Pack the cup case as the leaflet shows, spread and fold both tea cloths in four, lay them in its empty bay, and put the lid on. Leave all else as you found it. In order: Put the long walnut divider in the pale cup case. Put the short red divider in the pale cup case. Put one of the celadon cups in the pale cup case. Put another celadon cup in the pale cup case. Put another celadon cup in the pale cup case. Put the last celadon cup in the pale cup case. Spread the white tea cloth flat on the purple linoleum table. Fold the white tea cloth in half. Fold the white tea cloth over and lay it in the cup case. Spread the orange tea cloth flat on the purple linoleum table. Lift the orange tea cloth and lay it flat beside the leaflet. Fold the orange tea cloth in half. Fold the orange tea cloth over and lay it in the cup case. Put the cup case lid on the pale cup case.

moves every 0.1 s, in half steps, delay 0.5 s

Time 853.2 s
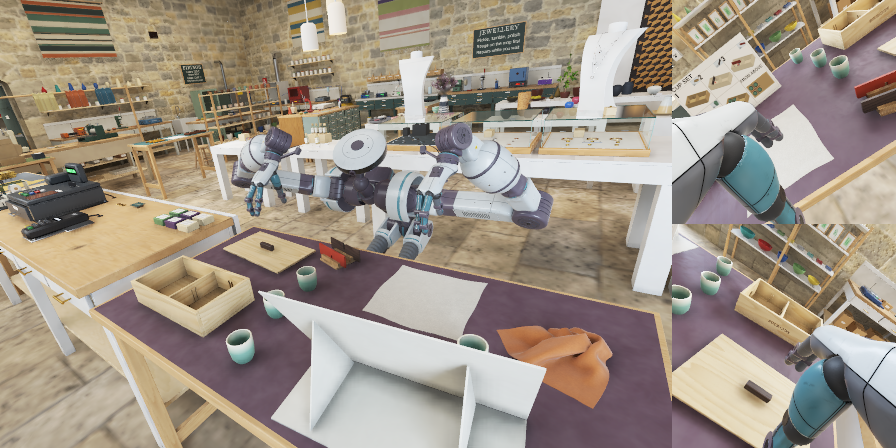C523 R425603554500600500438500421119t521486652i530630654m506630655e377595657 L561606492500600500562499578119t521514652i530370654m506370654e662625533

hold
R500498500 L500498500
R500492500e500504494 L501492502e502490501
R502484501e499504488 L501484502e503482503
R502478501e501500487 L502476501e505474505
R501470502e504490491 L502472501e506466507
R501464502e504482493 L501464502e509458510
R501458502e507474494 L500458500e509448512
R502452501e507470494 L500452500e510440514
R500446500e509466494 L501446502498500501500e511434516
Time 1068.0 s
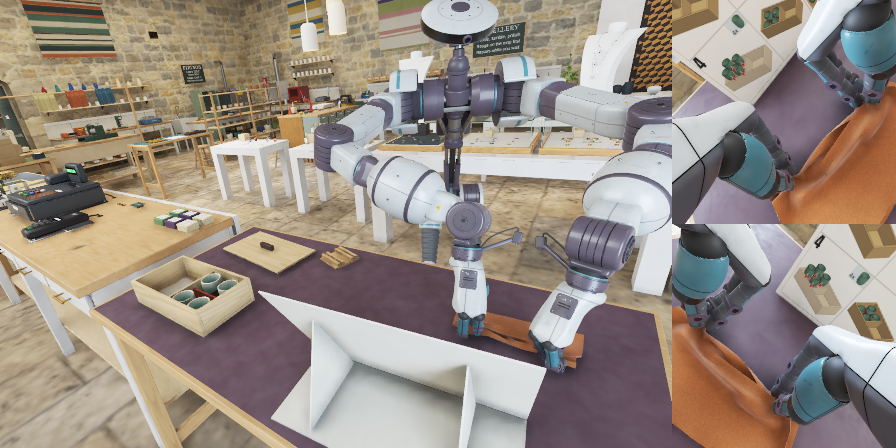C523 R563640408511596525460527412000t521546654i532562655m506564655e493545499 L594640382522596516578472556000t520454654i531438655m505442653e685546457

Rt501487499i499517499m500514500 Lt502514500i501483500m500481501
Rt500486501i499515499m500511501 Lt501514501i501485500
Rt500494501i499508500m500504500 Lt500506500i500490500
Ri499504500m500501500 Lt500501500i500493500
R497500497t500501500 L498502499i500494501
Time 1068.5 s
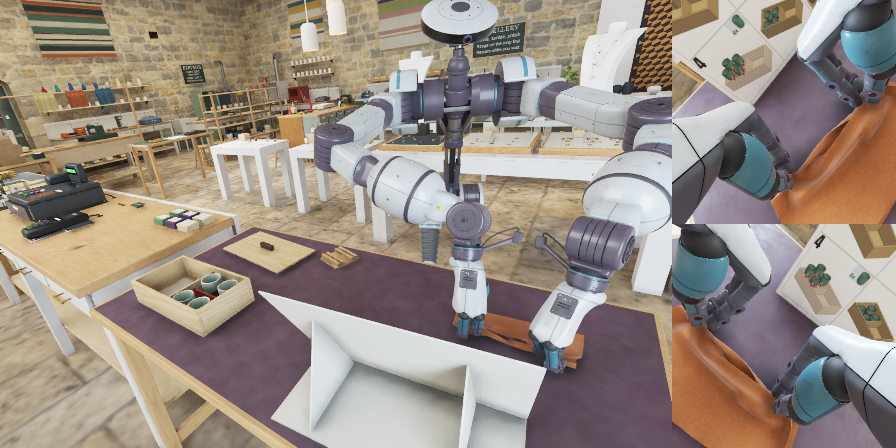C523 R563640408511596525460527412000t521547653i531564655m506566654e493545499 L594640382522596516578472556000t519452653i529435655m506438653e685546457

R489490489 L492490488
R480474481 L485474477
R476446482492502502500i500499501e485464506 L486446473495500505500i500499501e497476497
R479428491487500506500e476452511 L492428479491500511500i500503500e521468502
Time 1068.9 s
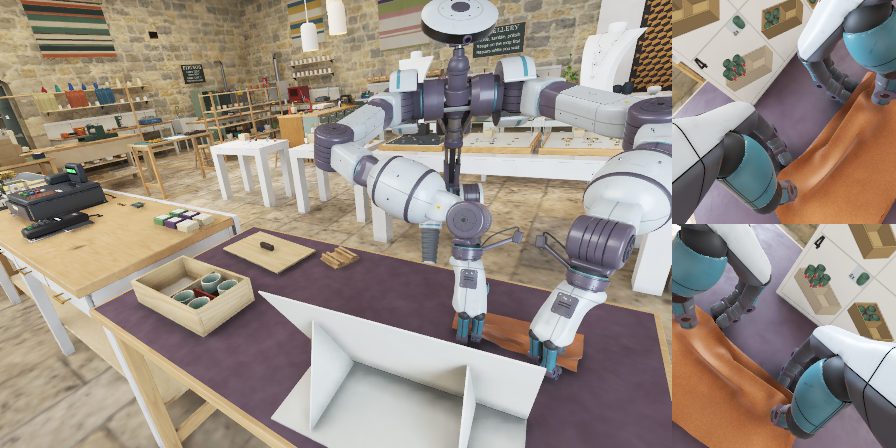C523 R563640408511596525460527412027t521534653i530581654m506581655e493545499 L594640382522596516578473556025t521466653i530420654m506419654e685546457

R489442499489500505500i501498500 L503442489492500508500i500504500e526474503
R499476502 L504476499i500504500
hold
hold
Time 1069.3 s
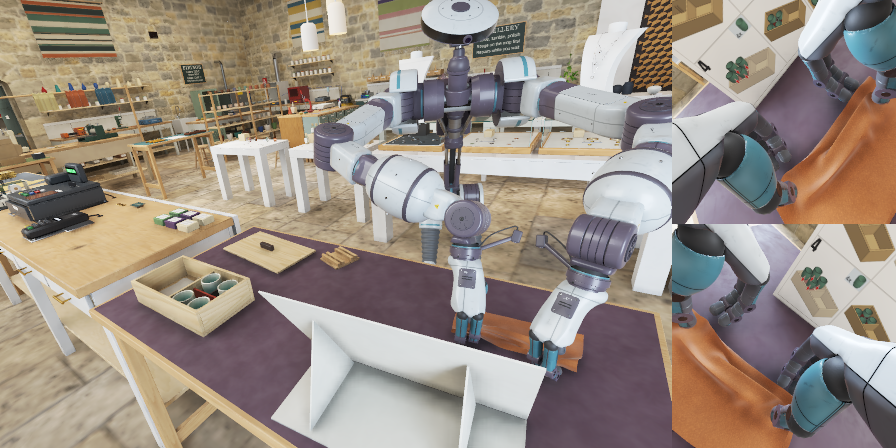C523 R561637406511596525460527412027t521535653i529583654m506581655e492544499 L593637380522596516578473556028t521465653i530415655m506419654e683546456

hold
hold
R502498506 L501496504
L501496504
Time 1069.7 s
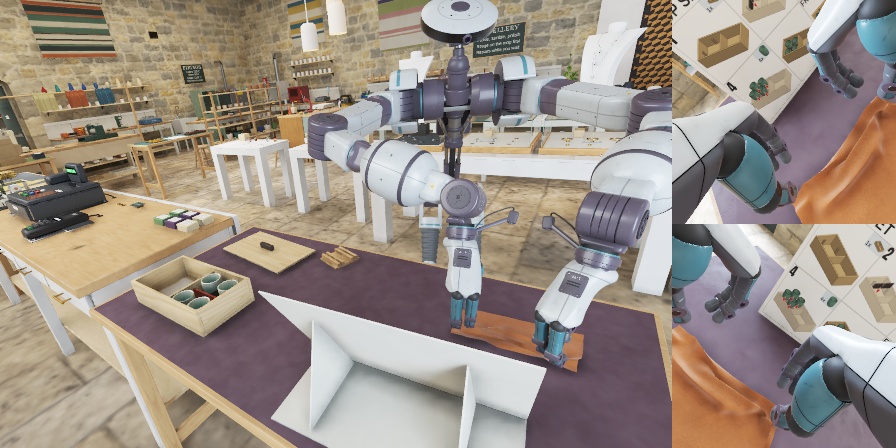C523 R558627405509598518459520411026t521535653i530581655m506581655e489538501 L592627377517598512579479557027t521465653i530418655m506419654e686541457

R501500502
hold
hold
hold
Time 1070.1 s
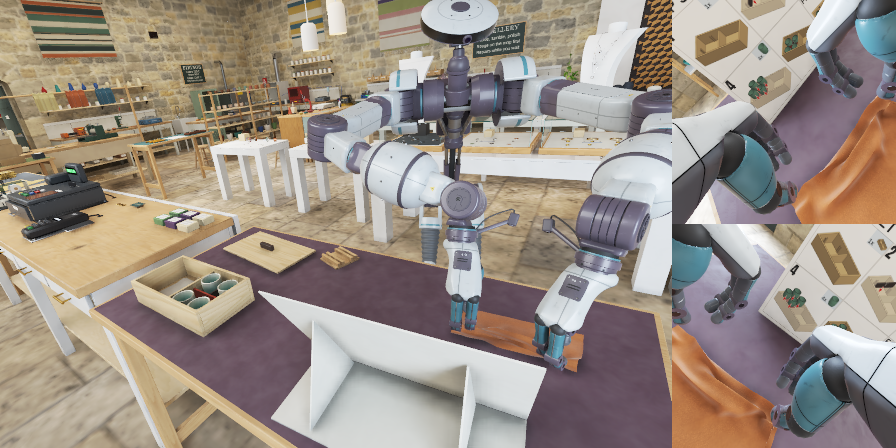C523 R558628404509598519459521411026t521535653i530581654m506581655e489538501 L592628376517598512579479557026t521465653i530420655m506419654e686541456

R510500499498484499500t500496500i500504500m500504500 L521468523497500505500
R523500500496468499500t500493500i500507500m500507500 L541436543494500508500
R529500500493460498500t500490500i500510500m500510500 L556416553492500510500e611456534
R532498502493460498500t500491500i500509500m500509500 L555418557494500510500e604458540
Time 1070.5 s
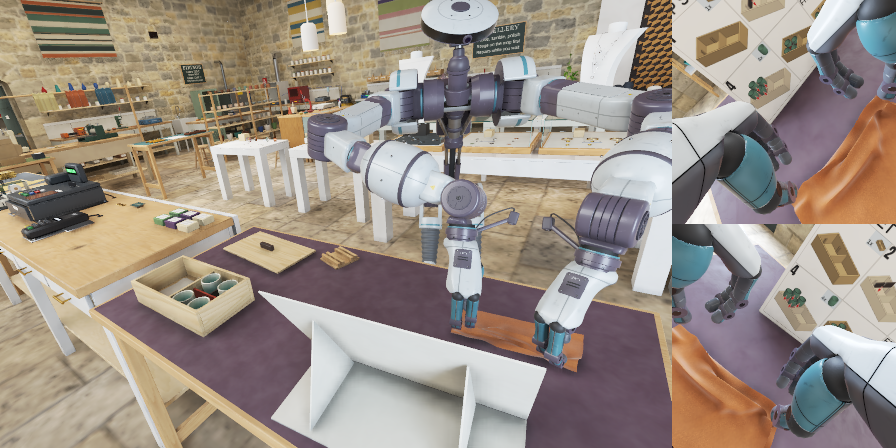C523 R558627405509598519459521411026t521535653i530581654m506581655e489538501 L592627377517598512579479557026t521465653i530420655m506419654e687541457

R527504501493462498500 L555422556494500510500e601464543
R525504499493462498500e493500504 L552424554494500510500e596468546
R525506499493462496500e495502504 L552424552494500510500e590472550
R526498497493460496500 L554418552494500510500e585472553
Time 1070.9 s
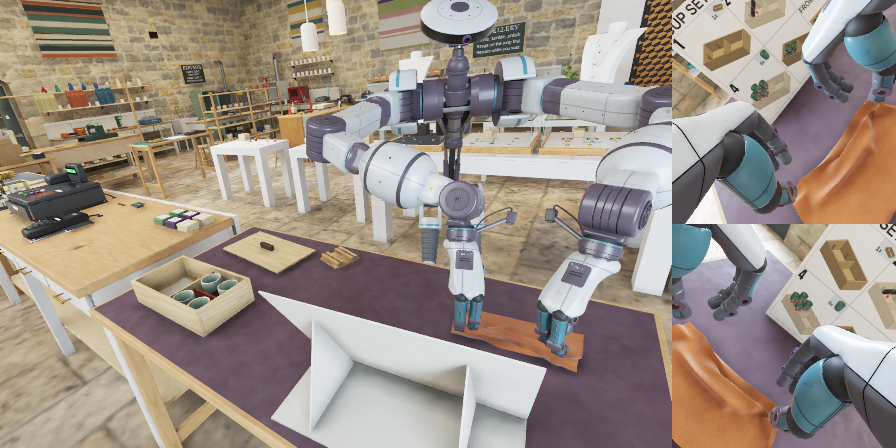C523 R560628404507598519469520407032t521532653i530584654m506584654e488538501 L595622380515598510580482558026t521465653i530420655m506419654e696538459

R527500499493460498500 L555418556496500509500e582476556
R527504501495460497500 L552428554496500509500e575480556
R527504499495462497500 L534452532
R527502499493462496500 L513482511
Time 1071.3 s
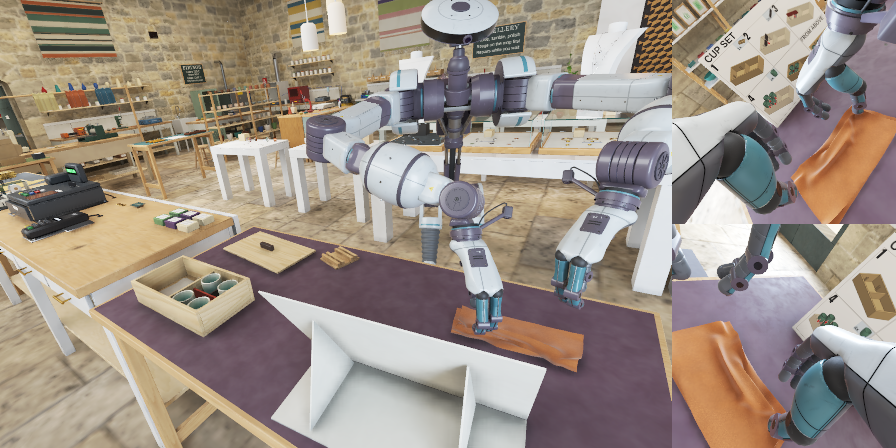C523 R566628404503599515496515401049t521523653i530593654m506593655e487539502 L606606392508600504581491558026t521465653i530420655m506419654e716530467

R524504498493462496500
R522506498495462497500
R524502498495460497500
R529498500493460498500e511512495 L502498501
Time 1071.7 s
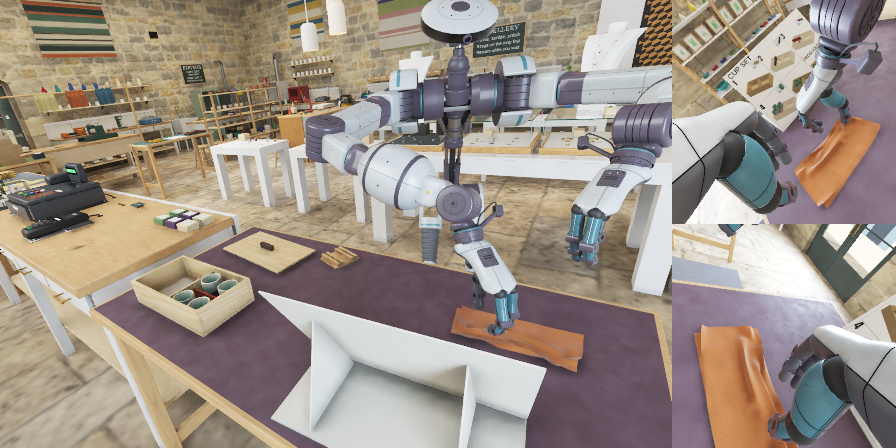C523 R571628404501599511524511404050t521523653i530593654m506593655e487539502 L617590402501600500581499559026t521465653i530420655m506419654e733525478

R529500500493460498500e511514495
R527502501495462497500e515520494
R525506499495462497500e515530494
R524500498495464497500e515528496
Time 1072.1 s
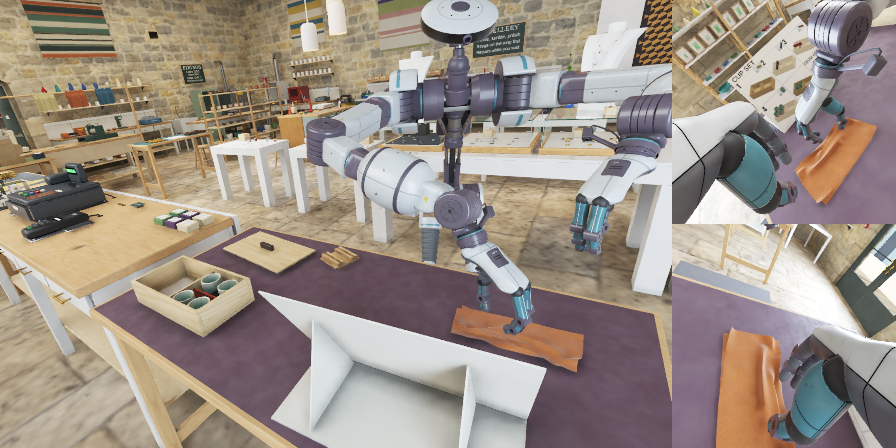C523 R576629403500600507550506413050t521523653i530593654m506593655e488541502 L618588403500600500581500559026t521465653i530420655m506419654e735525479

R515502500495476497500e512522497
R506500500498490499500
hold
hold
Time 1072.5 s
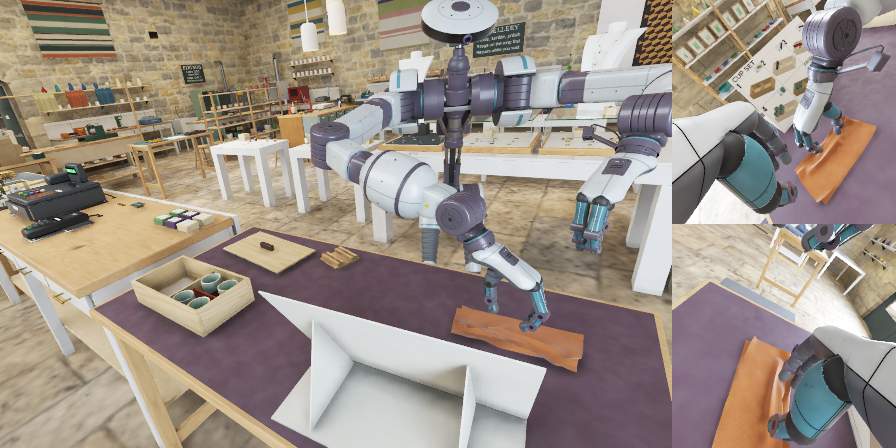C523 R582629403500600502572502431050t521523653i530593654m506593655e490545501 L619587403500600500581500559026t521465653i530420655m506419654e735525479

hold
hold
L499500498
R499500498 L501500498
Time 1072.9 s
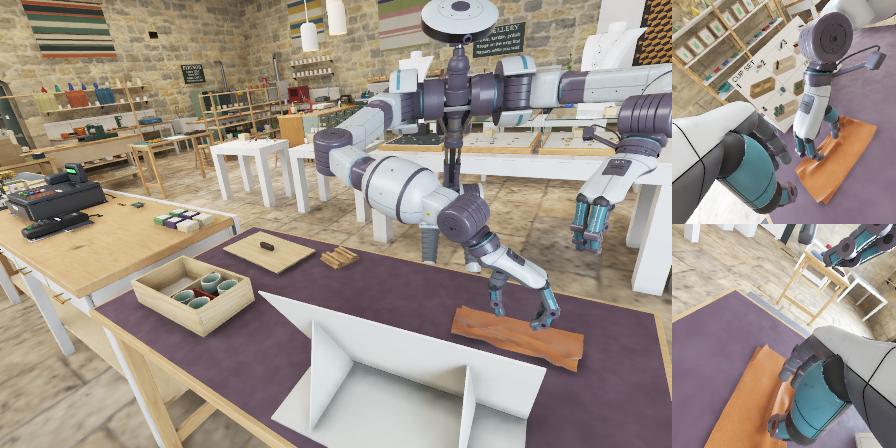C523 R585629402501600499583498444050t521523653i530593654m506593655e492548500 L618587403500600500581500559026t521465653i530420655m506419654e735524479

hold
hold
hold
R504522505
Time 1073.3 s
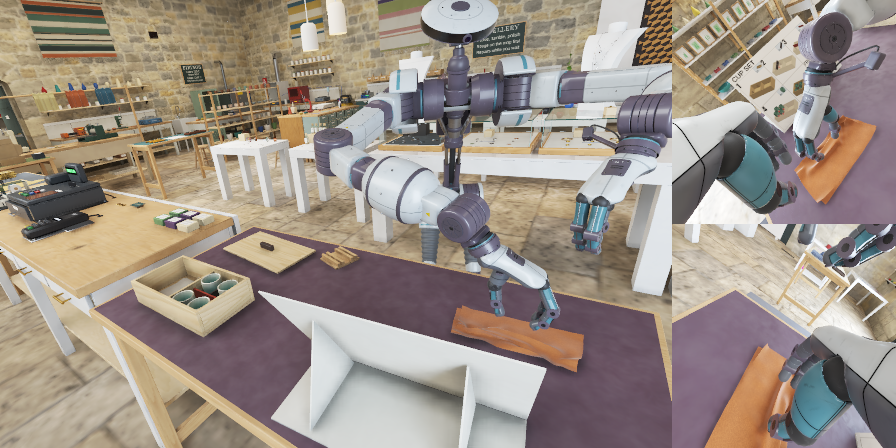C523 R586629403501600499583498444050t521523653i530593654m506593655e493549500 L618587403500600500581500559026t521465653i530420655m506419654e735524479

R507542511500498500500
R505554511
R503544503
R501534502e506514498
R501524502
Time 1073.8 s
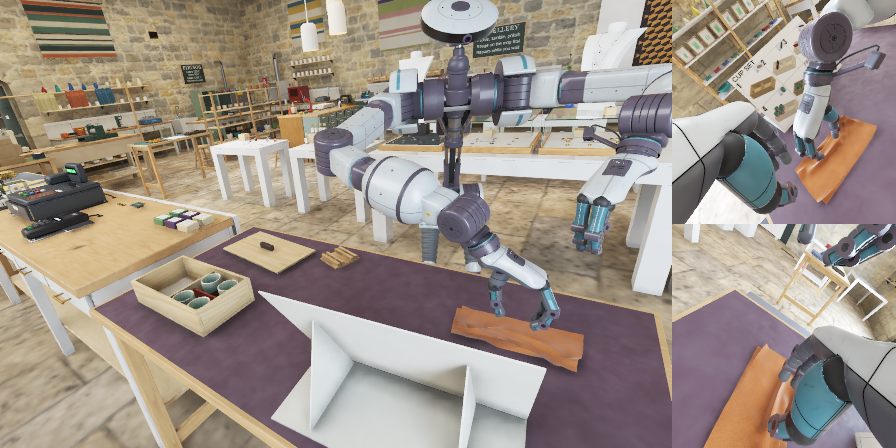C523 R585629402501600499583498444050t521523653i530593654m506593655e493549500 L618587403500600500581500559026t521465653i530420655m506419654e735525479

R498510501
R498506501 L500498500
hold
Rt501499500
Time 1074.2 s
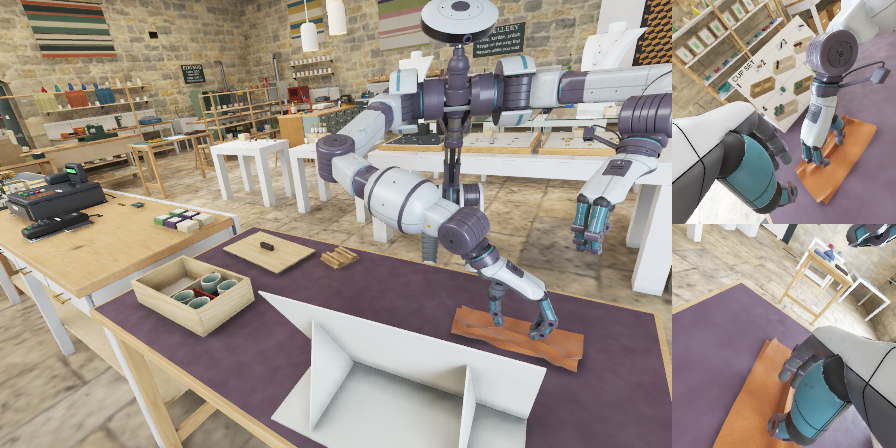C523 R586638404501600499583499445050t521523653i530593654m506593655e494554501 L618587403500600500581500559026t521465653i530420655m506419654e735525479

hold
hold
Rt500502500i500499500m500498500
Rt500505500i500495500m500495500
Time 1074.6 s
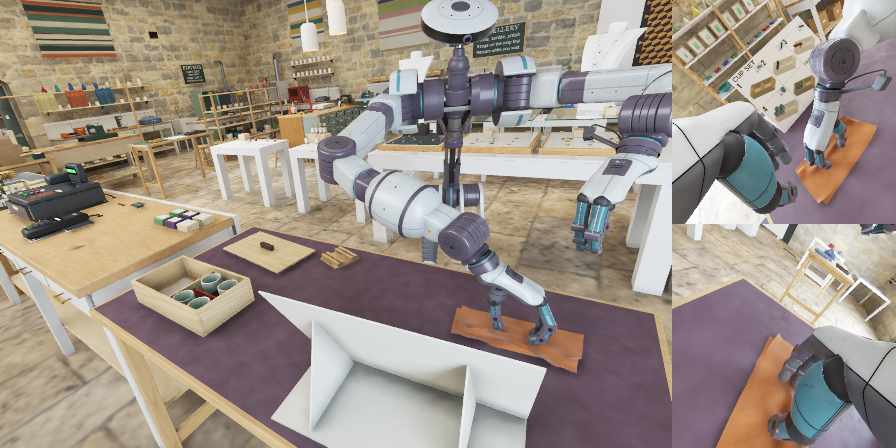C523 R587641404501600499583499445050t521523653i530593654m506593655e494555500 L619587403500600500581500559026t521465653i530420655m506419654e735525479

hold
R500504500i500495500m500495500
Rt500504500i500495500m500495500
Ri500495500m500495500
Rt500504500i500495500m500495500
Rt500504500i500495500m500495500
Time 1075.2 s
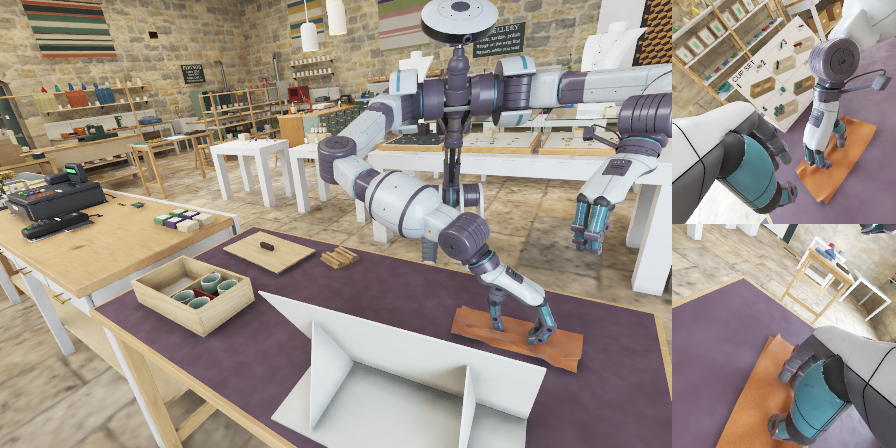C523 R587641404501600499583499445046t521525653i530591655m506590655e495555500 L618587403500600500581500559026t521465653i530420655m506419654e735525479

Rt501505500i500495500m500495500
Rt501505500i500495500m500495500
Rt501505500i500495500m500495500
Rt500506500i500495500m500495500
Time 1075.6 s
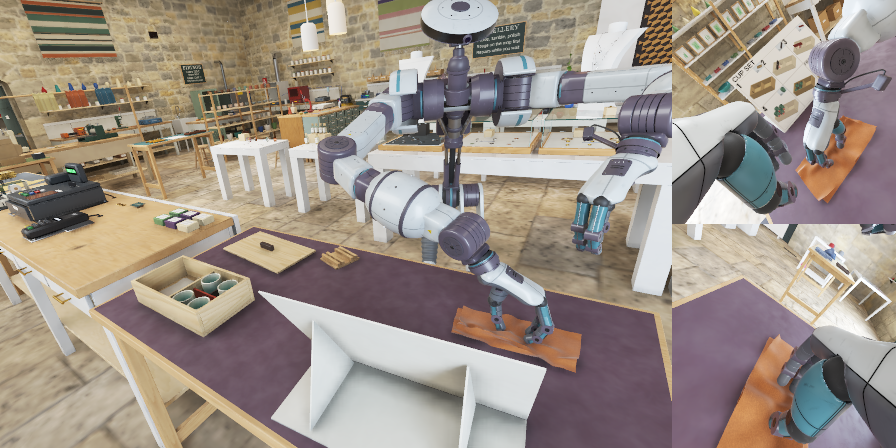C523 R587641404501600499583499445037t521527653i530584655m506584655e495555500 L618587403500600500581500559026t521465653i530420655m506419654e735525479

Rt500506500i500495500m500495500
Rt500506500i500495500m500495500
Rt500506500i500495500m500495500
Rt500506500i500494500m500494500
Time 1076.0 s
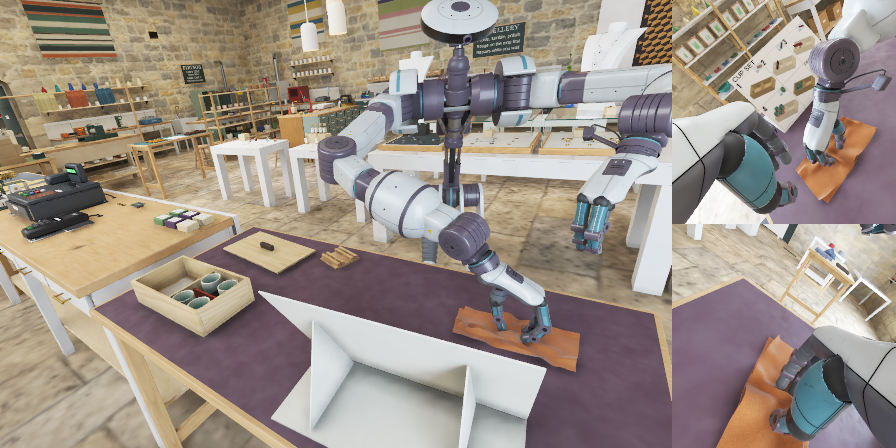C523 R587641404501600499583499445028t521531653i530579655m506578655e495555500 L618587403500600500581500559026t521465653i530420655m506419654e735525479

Rt500507500i500494500m500494500
Rt500507500i500494500m500494500
Rt500507500i500494500m500494500
Rt501508499i500493499m500494499
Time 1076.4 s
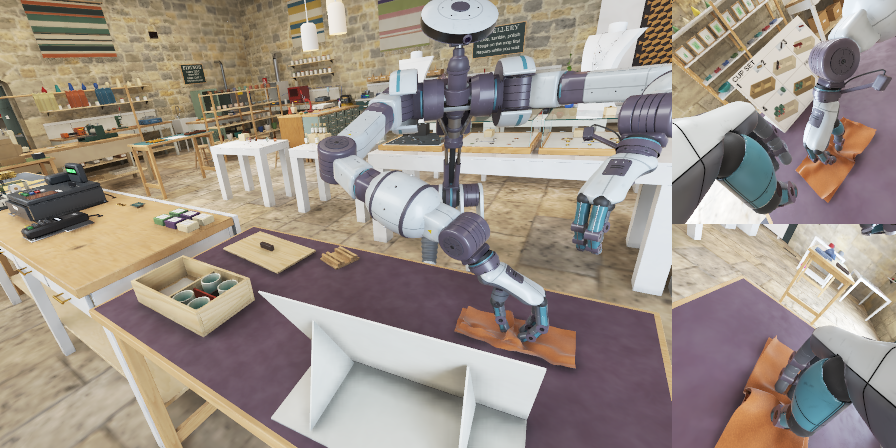C523 R587640404501600499583499445016t521536654i530573655m506572655e495555500 L618587403500600500581500559026t521465653i530420655m506419654e735525479

Rt501509499
Rt501510498i499494498
Rt502520494i499488495m501494497
Rt504530489i498481492m501490495
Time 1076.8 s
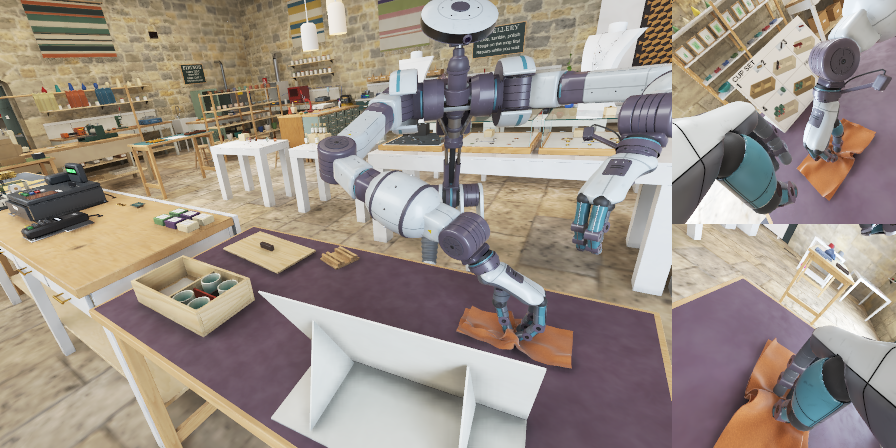C523 R587640404501600499583499445004t521542654i530566655m506565655e495555500 L618587403500600500581500559026t521465653i530420655m506419654e735525479

Rt504533487i498479491m501488494
hold
R498506501
R498496501
R498486501
R498474499
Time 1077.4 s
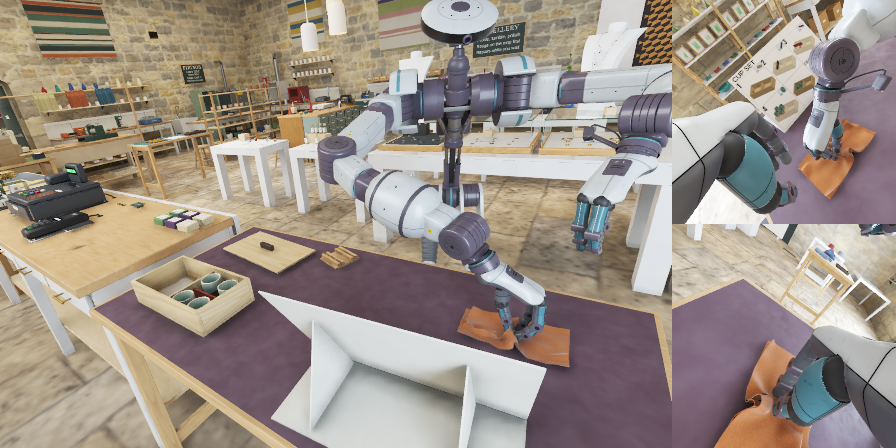C523 R587640404501600499583498445000t521544655i531563655m506563655e494555500 L618587403500600500581500559026t521465653i530420655m506419654e735525479

R500468500
R501462502
R501460502e493474498
R500472500
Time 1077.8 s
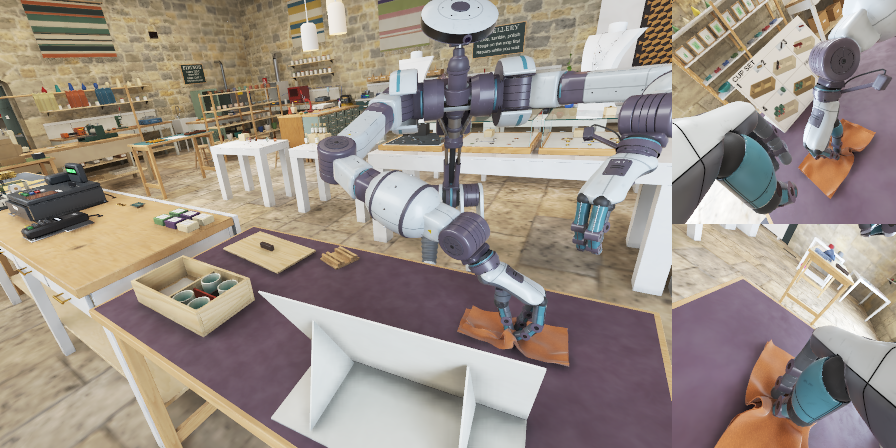C523 R587640404501600499583498445000t521544655i532561654m505562655e494555500 L618587403500600500581500559026t521465653i530420655m506419654e735525479

hold
hold
hold
hold
